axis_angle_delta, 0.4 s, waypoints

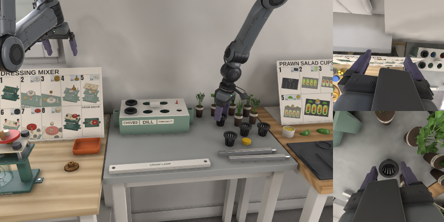R 336 -412 54, 6 9 -99, 81 -58 -1, 66. L 356 270 332, 34 0 -94, 0 -100 0, 94. Base. Camera -758 -154 617, 89 -1 -45, 0 -100 1

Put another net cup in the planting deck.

right position: 0.0 0.0 0.0; rotation: 0.14 -0.58 0.81 0.2; gripper: 4.8
left position: 0.0 0.0 0.0
base: 0.0 0.0 0.0
